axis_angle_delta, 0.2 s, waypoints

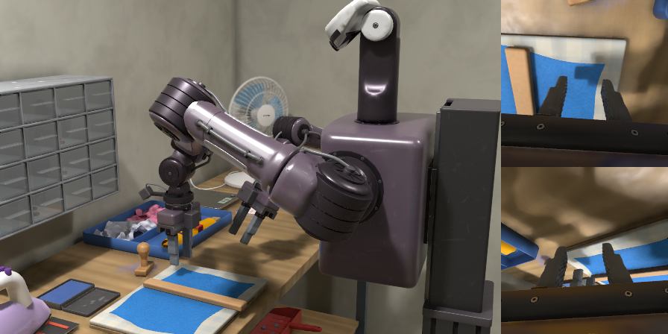R 405 -164 908, 39 35 -85, -82 55 -15, 44. L 502 -45 882, 0 -1 -100, -9 -100 1, 42. Base. Camera -146 1047 1405, 38 -89 -24, -92 -39 -1

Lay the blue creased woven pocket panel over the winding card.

right position: -1.3 1.8 -0.2; rotation: -0.52 -0.13 0.84 13.4
left position: 0.0 0.0 0.0
base: 0.0 0.0 0.0
